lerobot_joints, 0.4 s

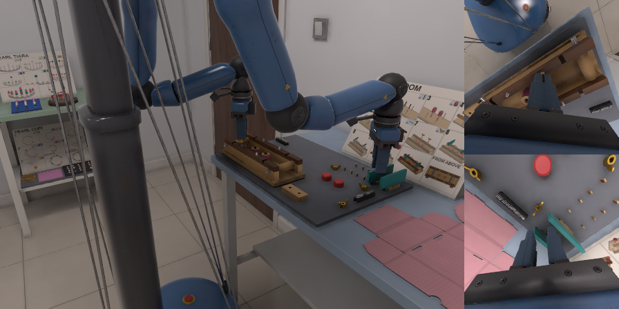R joints 5 17 83 0 -100 30, 536 -254 88, 0 0 -100, 57 82 0, 22. L joints -24 -15 124 0 -109 -20, 311 115 115, 0 1 -100, 70 72 0, 2. Torso joints 747. Base. Camera -270 -829 515, 46 80 -39, 86 -51 -2
{"right_j1.pos": 4.8, "right_j2.pos": 16.6, "right_j3.pos": 83.1, "right_j4.pos": 0.0, "right_j5.pos": -99.7, "right_j6.pos": 29.7, "right_grip.pos": 23, "left_j1.pos": -23.9, "left_j2.pos": -15.3, "left_j3.pos": 124.1, "left_j4.pos": -0.4, "left_j5.pos": -108.9, "left_j6.pos": -20.4, "left_grip.pos": 2, "t1.pos": 747.1, "forward.pos": 0.0, "left.pos": 0.0, "turn_left.pos": 0.0}

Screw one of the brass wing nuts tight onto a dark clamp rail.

{"right_j1.pos": 4.8, "right_j2.pos": 16.6, "right_j3.pos": 83.1, "right_j4.pos": 0.0, "right_j5.pos": -99.7, "right_j6.pos": 29.7, "right_grip.pos": 23, "left_j1.pos": -23.6, "left_j2.pos": -15.5, "left_j3.pos": 124.1, "left_j4.pos": -0.1, "left_j5.pos": -108.5, "left_j6.pos": 29.3, "left_grip.pos": 0, "t1.pos": 747.1, "forward.pos": -0.1, "left.pos": -0.1, "turn_left.pos": 0.0}
